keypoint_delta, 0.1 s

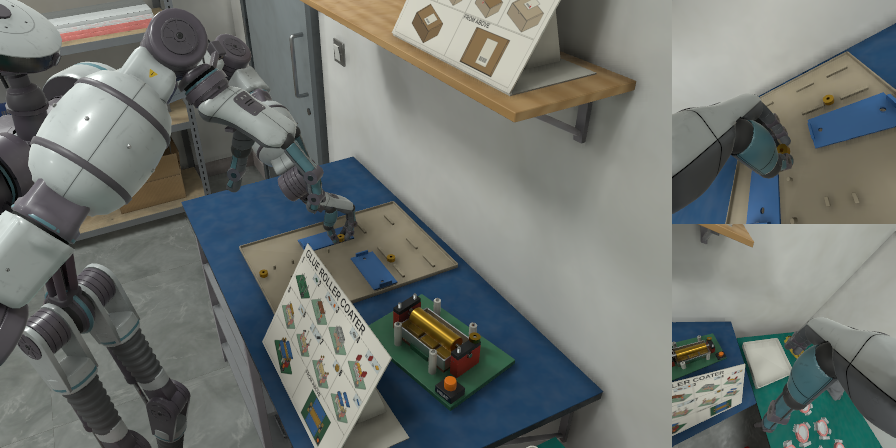R -125 473 810, 0 100 1, 93 0 -38, 119, tips 21 -14 152, 30 130 154, 6 130 155. L -50 1054 1503, 0 100 -1, -81 0 -59, 16, tips 21 -41 153, 30 -76 154, 5 -78 155. Base. Camera 1118, -3 56 83, 100 6 0

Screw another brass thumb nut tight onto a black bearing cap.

R499500500 L501454497512500511488500494t500495499i500503499m500504499 B500500500
